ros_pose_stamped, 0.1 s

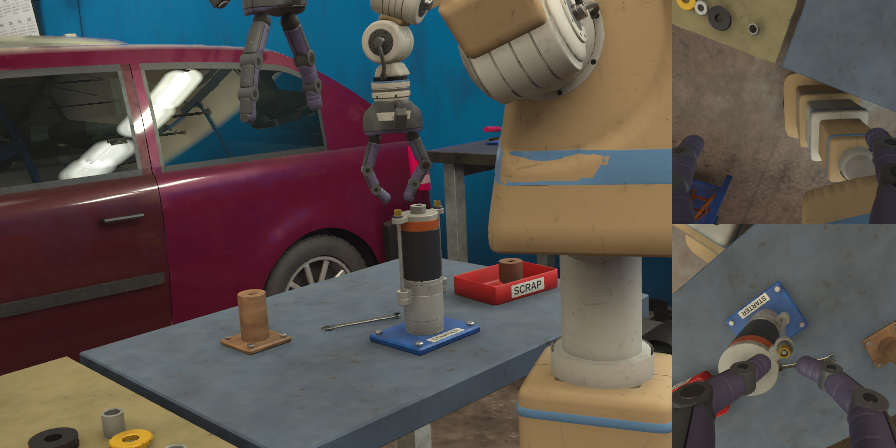R 341 -169 254, 0 0 -100, 87 49 0, 20, tips 0 -19 146, 0 18 147. L 301 240 426, 0 0 -100, 0 -100 0, 126, tips 0 75 146, 0 -74 147. Base. Camera -159 1047 470, 44 -88 -19, -90 -43 -7
right_pose: {position: {x: 0.3405, y: -0.1688, z: 0.2538}, orientation: {x: 0.505, y: 0.863, z: 0.001, w: 0.000}}
right_gripper: {position: 0.0198}
right_thumb: {thumb_x: 0.0000, thumb_y: -0.0187, thumb_z: 0.1464}
right_index: {index_x: 0.0000, index_y: 0.0176, index_z: 0.1470}
left_pose: {position: {x: 0.3009, y: 0.2401, z: 0.4258}, orientation: {x: -1.000, y: 0.000, z: 0.001, w: 0.000}}
left_gripper: {position: 0.1261}
left_thumb: {thumb_x: 0.0000, thumb_y: 0.0746, thumb_z: 0.1460}
left_index: {index_x: 0.0000, index_y: -0.0741, index_z: 0.1465}
base: {forward: 0.0000, left: 0.0000, turn_left: 0.000}

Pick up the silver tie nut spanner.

right_gripper: {position: 0.0725}
right_thumb: {thumb_x: 0.0000, thumb_y: -0.0517, thumb_z: 0.1506}
right_index: {index_x: 0.0000, index_y: 0.0516, index_z: 0.1512}
left_pose: {position: {x: 0.3010, y: 0.2402, z: 0.4258}, orientation: {x: -1.000, y: 0.000, z: 0.001, w: 0.000}}
base: {forward: 0.0000, left: -0.0001, turn_left: 0.000}
